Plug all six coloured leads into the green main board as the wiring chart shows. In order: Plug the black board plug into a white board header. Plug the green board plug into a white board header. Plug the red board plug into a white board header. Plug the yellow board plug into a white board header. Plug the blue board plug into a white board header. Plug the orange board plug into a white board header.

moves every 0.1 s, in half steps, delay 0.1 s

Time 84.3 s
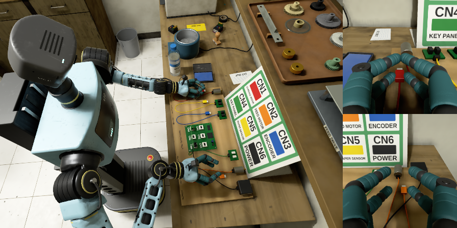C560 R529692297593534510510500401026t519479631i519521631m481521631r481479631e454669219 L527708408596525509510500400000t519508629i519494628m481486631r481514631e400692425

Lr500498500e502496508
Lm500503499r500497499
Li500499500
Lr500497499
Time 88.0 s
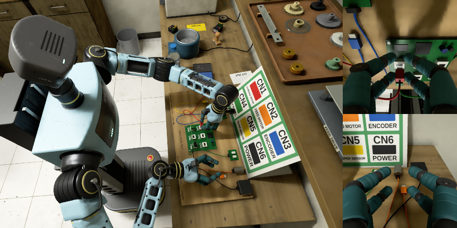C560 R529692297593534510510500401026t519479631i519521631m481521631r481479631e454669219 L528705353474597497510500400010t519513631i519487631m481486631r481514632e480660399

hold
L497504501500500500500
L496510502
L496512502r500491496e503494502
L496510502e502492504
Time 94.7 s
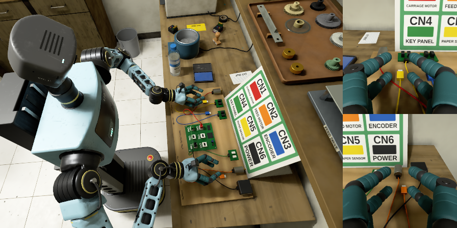C560 R529692297593534510510500401026t519479631i519521631m481521631r481479631e454669219 L523702391596525510511500401026t519521631i519479631m481479631r481521631e419681442

hold
L509512501e498514489
L521524501500502500500e494526475
L529536499e492536464
L529538499t500495500i500505500m500505500r500495500e490538460
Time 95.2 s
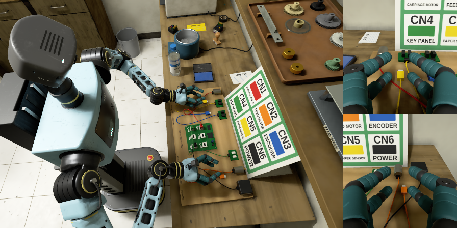C560 R529692297593534510510500401026t519479631i519521631m481521631r481479631e454669219 L524703391596524510511500401026t519521631i519479631m481479631r481521631e418683440

L519532500e489532465
L511524502t500495500i500505500r500495500e487524473
Lt500495500i500505500m500505500r500495500e487516480
L500506500t500497499i500505498m500504499r500496499
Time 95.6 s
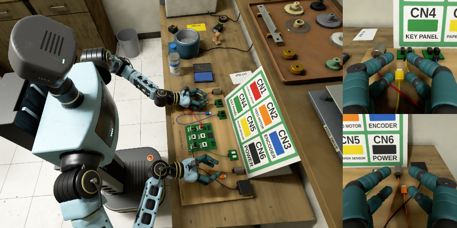C560 R529692297593534510510500401026t519479631i519521631m481521631r481479631e454669219 L528709391596524510510500401017t519517631i519484631m481483631r481516631e417688434

Lt500498500i500502500m500503500r500498500e489512484
L498500499t500497499i500505498m500505498r500494498
L498496499t500495498i500509497m500510496r500490496e486512484
L498490499t500492497i500512495m500514495r500486495e488510485
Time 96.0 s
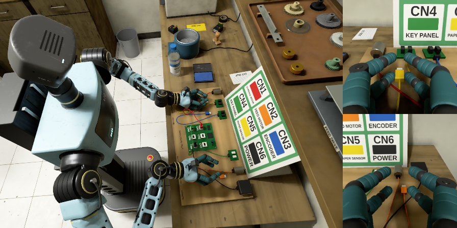C560 R529692297593534510510500401026t519479631i519521631m481521631r481479631e454669219 L528709391596525510510500401010t519513631i519487631m481485631r481515631e415690432

L498482499t500494498m500513495r500487495e490508486
L498476499t500504502i500493502m500501500r500500501e492506490
L497480501i500492503e494504494
Li500492503m500501501r500499500
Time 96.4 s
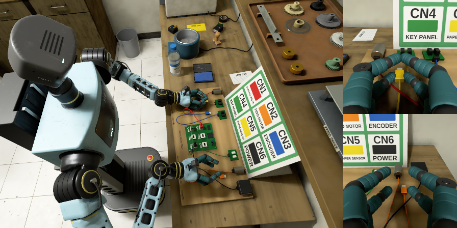C560 R529692297593534510510500401026t519479631i519521631m481521631r481479631e454669219 L528708391596525510510500401000t519508629i519495628m481486631r481513631e413691430

hold
L498496499m500502500r500497499
Lm500503499
Lr500497499
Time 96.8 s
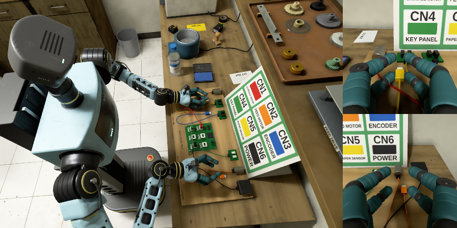C560 R529692297593534510510500401026t519479631i519521631m481521631r481479631e454669219 L528706391596525510510500401010t519513631i519487631m481485632r481515632e413691430

Lm500504499
Lr500496498
hold
L498484499498500506500e504502500
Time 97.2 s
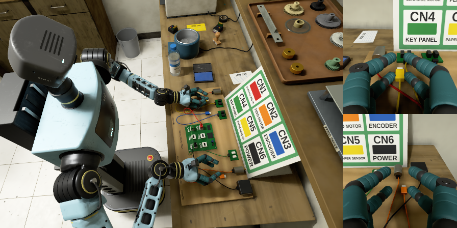C560 R529692297593534510510500401026t519479631i519521631m481521631r481479631e454669219 L528706391596525510510500401010t519513631i519487631m481486632r481515632e413691430

L499468497499500513500m500504498e511502498
L498452492497500527500m500505498r500495499
L496444483496500536500
L492444471495500544500
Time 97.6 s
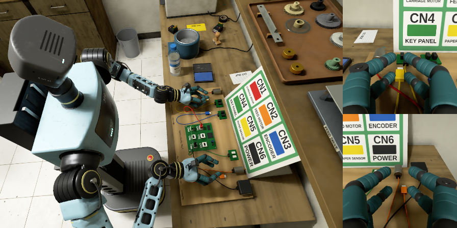C560 R529692297593534510510500401026t519479631i519521631m481521631r481479631e454669219 L528702391595530510510500401010t519513631i519487631m481486632r481514631e414691430

L489446462495500549500m500505498
L485450453495502549500
L484454447494502551500r500494498e607506452
L483460442494502551500m500506498e612502439
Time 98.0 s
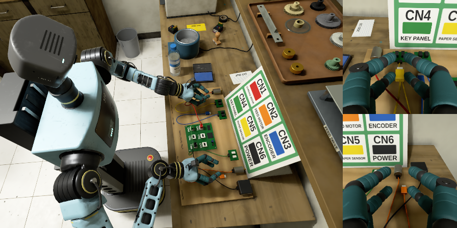C560 R529692297593534510510500401026t519479631i519521631m481521631r481479631e454669219 L527694386584553509511499401010t519513631i519487631m481486631r481514632e426692427

L481464436496500552500e614496428
L481470433496500552500e611492419
L480474428497500550500e606482418
L480480423495502549500r500493498e611450456
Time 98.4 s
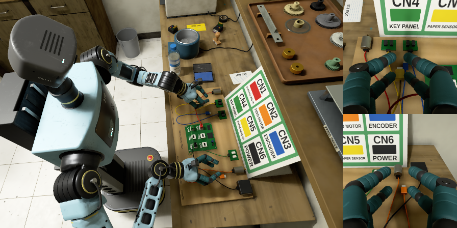C560 R529692297593534510510500401026t519479631i519521631m481521631r481479631e454669219 L524689376567574507511499401010t519513631i519487631m481486631r481514632e443692417

L480484423495502549500e620408505
L481492429494500551500e614388522
L481500436496498552500m500507497r500493497e598392513
L482506439496496552500e577412490
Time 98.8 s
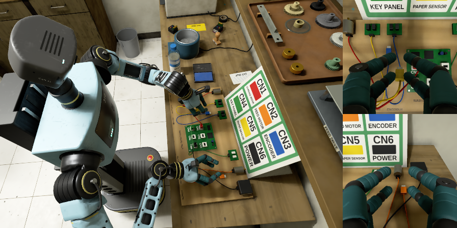C560 R529692297593534510510500401026t519479631i519521631m481521631r481479631e454669219 L521687363545589504509500400010t519513631i519487631m481486631r481514632e462681414

L485512438494498551500e560432472
L486518439494498551500e547450459
L490524441492498550500m500508498r500493497e536466451
L491532447492498550500e529472450
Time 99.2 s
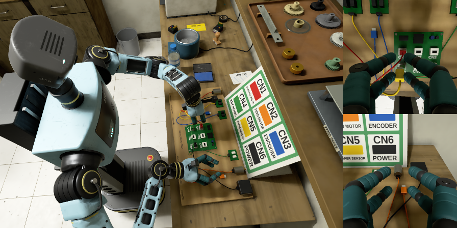C560 R529692297593534510510500401026t519479631i519521631m481521631r481479631e454669219 L518689354522597503510501400010t519513631i519487631m481486631r481514631e473669411

L495538452492498550500r500492497e526474452
L497546460492498550500e523474456
L502550468494498546500e521474456
L504552479495500535500m500509497e516476467
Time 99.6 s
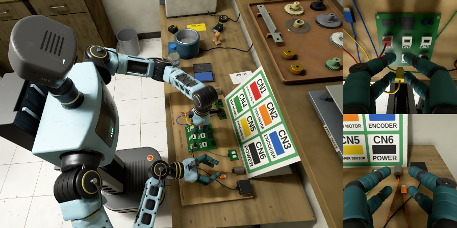C560 R529692297593534510510500401026t519479631i519521631m481521631r481479631e454669219 L516695344490600499510500401010t519513631i519487631m481486632r481514631e477665403

L506550487496500521500r500492498e510482480
L503536495e507488493
L501520498
hold
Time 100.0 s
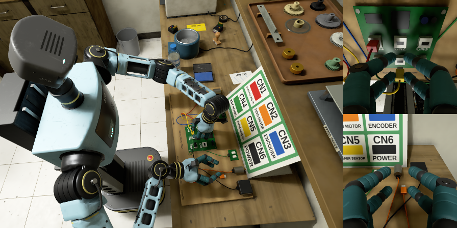C560 R529692297593534510510500401026t519479631i519521631m481521631r481479631e454669219 L517703341475597498510500401010t519513631i519487631m481486632r481514631e480661398

L499502502m500509496r500491497
hold
hold
hold
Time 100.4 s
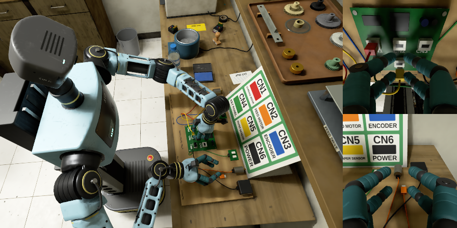C560 R529692297593534510510500401026t519479631i519521631m481521631r481479631e454669219 L517704341474597497511500401010t519513631i519487631m481486631r481514632e480661399

hold
Lm500509496r500491496
hold
Lm500510496r500490496
L499500502
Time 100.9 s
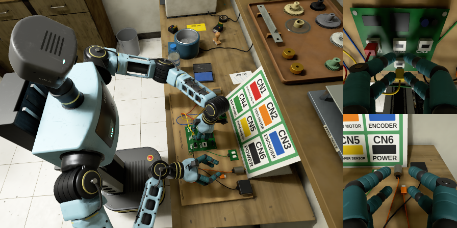C560 R529692297593534510510500401026t519479631i519521631m481521631r481479631e454669219 L517704341474597497511500401010t519513631i519487631m481486631r481514631e480661399

L499506502
L498510503
L498512503
L498510503
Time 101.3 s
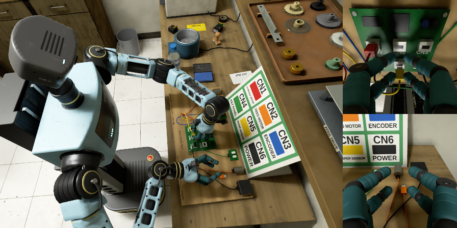C560 R529692297593534510510500401026t519479631i519521631m481521631r481479631e454669219 L517705341474597497511500401010t519513631i519487631m481486631r481514631e479661399

L499508502499500497500
L499508502500500493500m500511497r500490496
L499508502501500484500
L497508501501500477500
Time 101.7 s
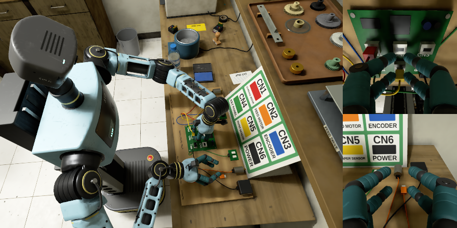C560 R529692297593534510510500401026t519479631i519521631m481521631r481479631e454669219 L518707341476597497511500401010t519513631i519487631m481486631r481514631e479662399

L497506501502500471500
L494506501502498471500
L494508501503498473500
L494506501502500478500r500490497
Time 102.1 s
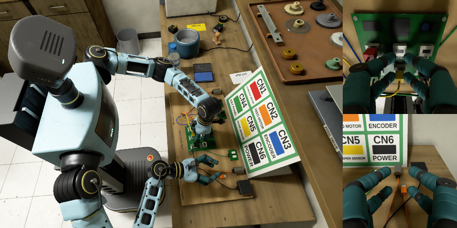C560 R529692297593534510510500401026t519479631i519521631m481521631r481479631e454669219 L518708341489599498511499401010t519513631i519487631m481486632r481513631e478664403

L497506501502500482500m500511496
L497508501
L497510501
hold
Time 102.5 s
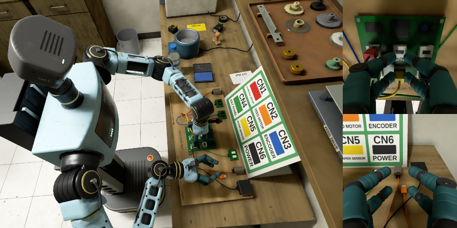C560 R529692297593534510510500401026t519479631i519521631m481521631r481479631e454669219 L518708341499600499511499401010t519513631i519487631m481486632r481513631e477665405

Lm500511495
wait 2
L499502502
L497496501
L497492501m500512496
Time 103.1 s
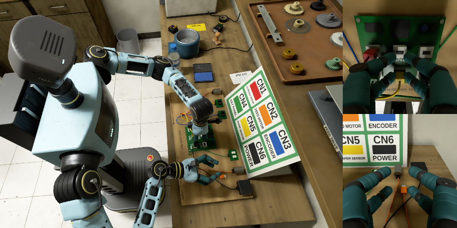C560 R529692297593534510510500401026t519479631i519521631m481521631r481479631e454669219 L518708341500600499511499401010t519513631i519487631m481486631r481513631e477665406

L497492501t500507500i500493500m500505497r500496497
L499492502m500503497r500498497
Lm500502497r500499497
Lm500501497r500500498
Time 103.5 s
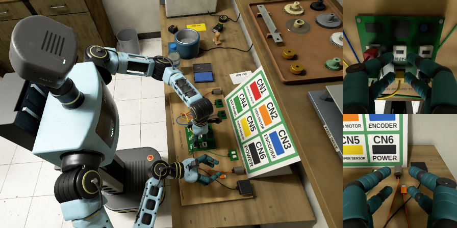C560 R529692297593534510510500401026t519479631i519521631m481521631r481479631e454669219 L518708341500600499511499401019t519518631i519483631m481485631r481514631e477665406

Lt500501500m500500498r500501499
Lm500500499r500502500
L497498501m500499500r500502500
Lm500498501r500504501
L497498501m500497501
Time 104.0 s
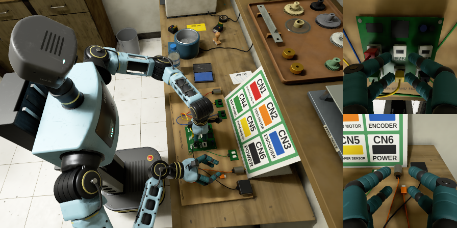C560 R529692297593534510510500401026t519479631i519521631m481521631r481479631e454669219 L518707341500600499511499401024t519520631i519480631m481484629r481516629e477664406

Lm500497501r500503501
Lm500496502r500502501
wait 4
L498498503
hold
hold
L498500503
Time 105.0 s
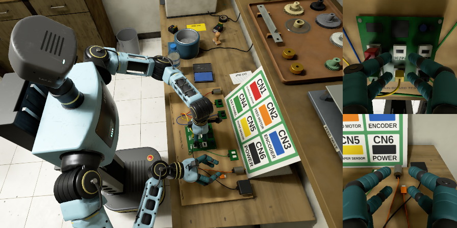C560 R529692297593534510510500401026t519479631i519521631m481521631r481479631e454669219 L518707341500600499511499401024t519520631i519480631m481480631r481520631e477664406

L500488504t500501500i500499500m500499500r500501500
L501468506499500497500
L504444509500500488500
L506428513502500475500
L508424521505500463500e504468535
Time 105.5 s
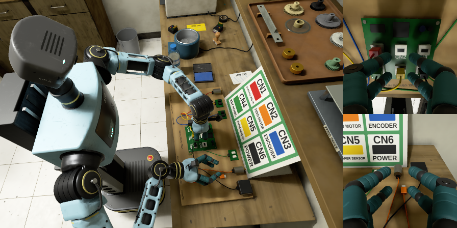C560 R529692297593534510510500401026t519479631i519521631m481521631r481479631e454669219 L518703342502600499511499401026t519521631i519479631m481479631r481521631e477663406

L510430530506500454500
L510440537507500452500
L510452544505500451500
L511466550505500451500
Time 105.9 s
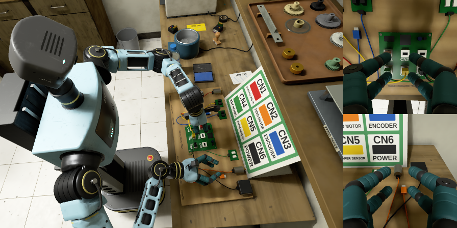C560 R529692297593534510510500401026t519479631i519521631m481521631r481479631e454669219 L520692346525597502511499401026t519521631i519479631m481479631r481521631e477659413

L512478552506500449500
L512488555508500450500
L512498555508500450500
L510508556505500451500e452520557
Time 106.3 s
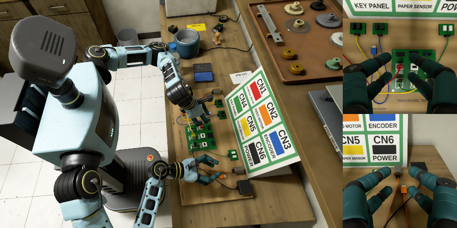C560 R529692297593534510510500401026t519479631i519521631m481521631r481479631e454669219 L523687354550586505511499401026t519521631i519479631m481479631r481521631e473658422

L510516556505500451500e441542552
L506524554505500451500e429556548
L504530553506498449500e424560542
L502536549507498448500e420558537
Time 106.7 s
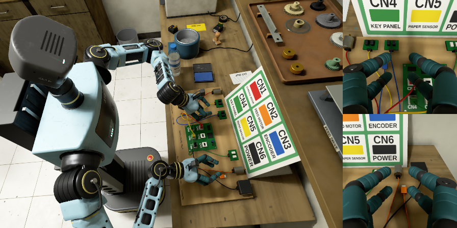C560 R529692297593534510510500401026t519479631i519521631m481521631r481479631e454669219 L526689363571570507511499401026t519521631i519479631m481479631r481521631e464663431

L498540544507500448500e415560529
L495546537507500448500e412564520
L492548528506500449500e401574506
L488548519506500454500e398580490
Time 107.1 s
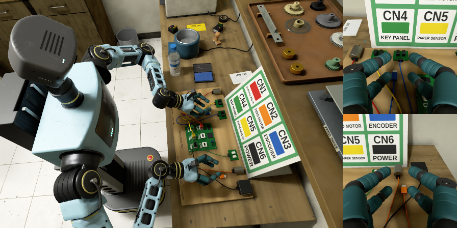C560 R529692297593534510510500401026t519479631i519521631m481521631r481479631e454669219 L527694370588547510511499401026t519521631i519479631m481479631r481521631e451672436

L485544512505500463500e404574479
L486534508504500474500e424558478
L491522504
hold
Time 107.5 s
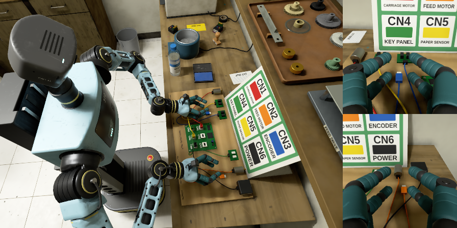C560 R529692297593534510510500401026t519479631i519521631m481521631r481479631e454669219 L525700373596527510511499401026t519521631i519479631m481479631r481521631e437684435

hold
hold
hold
L508512503e495508492
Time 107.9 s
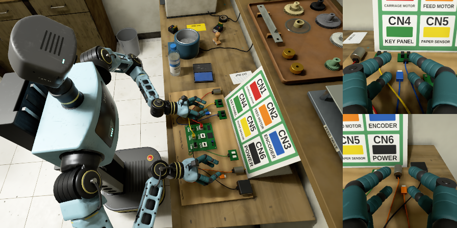C560 R529692297593534510510500401026t519479631i519521631m481521631r481479631e454669219 L525702373596524511511500401026t519521631i519479631m481479631r481521631e434686434

L519524503e494514484
L527536503e489522476
L527538503t500495500i500504500m500505500r500496500e488524474
L518532502e488520478
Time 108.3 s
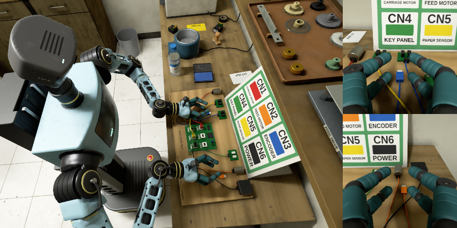C560 R529692297593534510510500401026t519479631i519521631m481521631r481479631e454669219 L528705373596524511511500401026t519521631i519479631m481479631r481521631e433687432

L511522502i500504500m500505500r500496500e489514484
L502512501t500495500i500504500m500505500r500496500e489512488
Li500504500r500496500e488510490
Lt500499499i500502499m500503499r500498499
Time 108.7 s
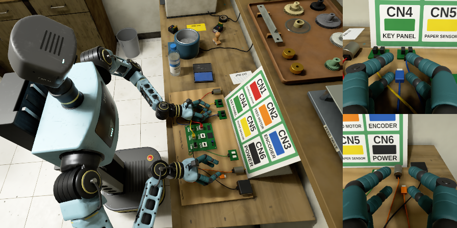C560 R529692297593534510510500401026t519479631i519521631m481521631r481479631e454669219 L530709374596524511511500401017t519516631i519483631m481484631r481517631e431690429

Lt500496498i500507498m500508497r500493498e486510489
L500496500t500493497i500512496m500513495r500488496
L497490501t500492498i500512496m500514495r500487496e484512488
L497480501r500487495e486510489
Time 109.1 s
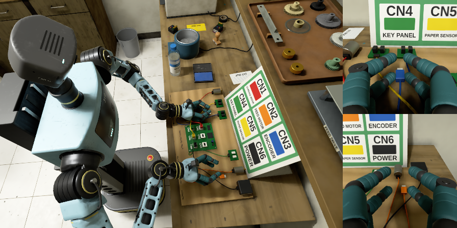C560 R529692297593534510510500401026t519479631i519521631m481521631r481479631e454669219 L530709374596525511511500401005t519511629i519490629m481487631r481515630e429692427

L497476501e488510490
L497480501t500506502i500492503m500499500r500498500e493506493
hold
Lt500505502i500493503m500500501r500498501
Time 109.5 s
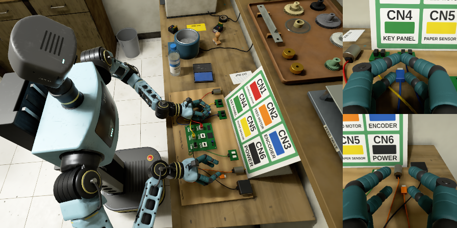C560 R529692297593534510510500401026t519479631i519521631m481521631r481479631e454669219 L530707374596525511511500401000t519508629i519494628m481487631r481515631e427693426

L500498500m500501500r500497500
Lm500502500
hold
Lm500503499r500497499
L498490499500500504500m500504499
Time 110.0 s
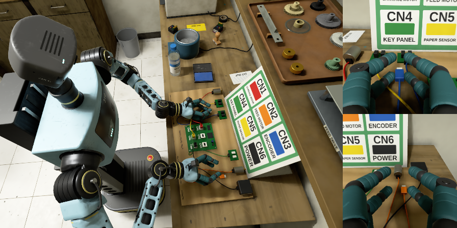C560 R529692297593534510510500401026t519479631i519521631m481521631r481479631e454669219 L530706374596524511511500401010t519513631i519487631m481485632r481514632e427693426

L497474498500500512500r500496499e499506487
L497456493498500522500e510508480
L499444487496498533500m500504499
L498438477495500542500m500505498
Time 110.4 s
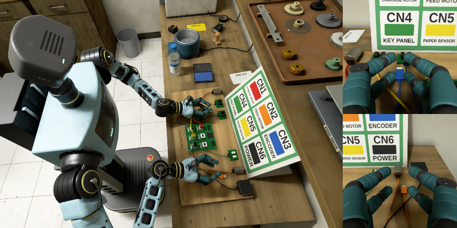C560 R529692297593534510510500401026t519479631i519521631m481521631r481479631e454669219 L530703373595530511511500401010t519513631i519487631m481485632r481514632e427694424

L497440467495500549500r500496498
L495444459494502551500
L493450451495502553500m500505498r500495498e596492428
L492454445493502552500e598484420
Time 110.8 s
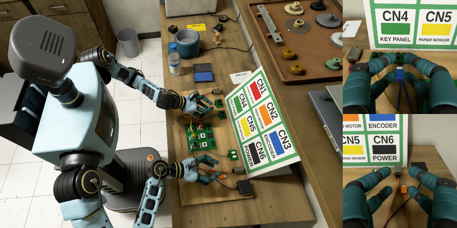C560 R529692297593534510510500401026t519479631i519521631m481521631r481479631e454669219 L530695369585552510512500401010t519513631i519487631m481486631r481514632e437695417

L493460441495502553500m500505498
L493468436494502551500m500506498
L494474435494500551500r500494498
L493482432494502551500e581454421
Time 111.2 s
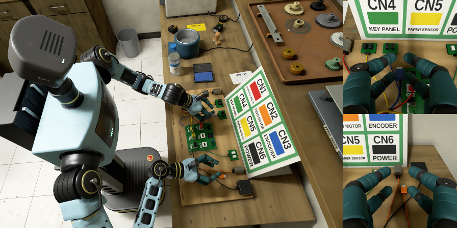C560 R529692297593534510510500401026t519479631i519521631m481521631r481479631e454669219 L529689360567574507511500401010t519513631i519487631m481486631r481514631e452692404

L495488430494502551500e601416479
L494496435494502551500e601398505
L494504442495498553500r500493498e588396506
L496510447495498553500m500507498e566414482
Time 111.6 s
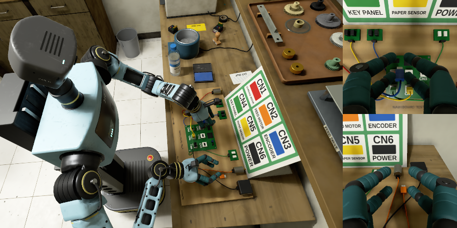C560 R529692297593534510510500401026t519479631i519521631m481521631r481479631e454669219 L528687348544590504510500400010t519513631i519487631m481486631r481514631e467682397

L498518447493498552500e548434462
L502526449491500551500e532452449
L504534453491500551500e523460441
L505542458491500551500r500493497e519458444
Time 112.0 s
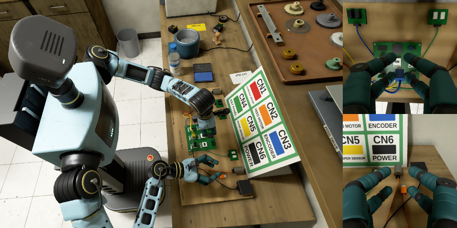C560 R529692297593534510510500401026t519479631i519521631m481521631r481479631e454669219 L527690339516599502511501401010t519513631i519487631m481486631r481514631e476670392

L508552465492500550500m500508497e521450445
L509556475492500542500e517452454
L511556486495498527500
L509546494496498514500
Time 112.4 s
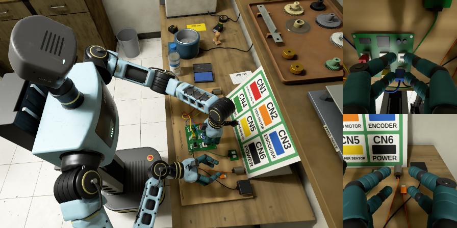C560 R529692297593534510510500401026t519479631i519521631m481521631r481479631e454669219 L528698333487599499510500400010t519513631i519487631m481486631r481514631e479662383

L504530500m500509497r500493497
hold
Lr500492497
hold
